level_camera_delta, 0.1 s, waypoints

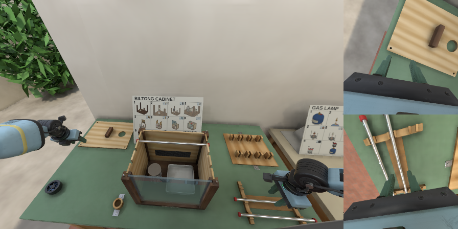R 422 590 172, 1 100 0, 7 0 100, 34. L -528 574 446, -4 92 38, 99 0 10, 50. Base. Head -6 40. Camera 660, 0 64 76, 100 0 0

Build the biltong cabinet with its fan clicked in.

R502513499500500502500 L500500500500501500500 B500500500 E500501
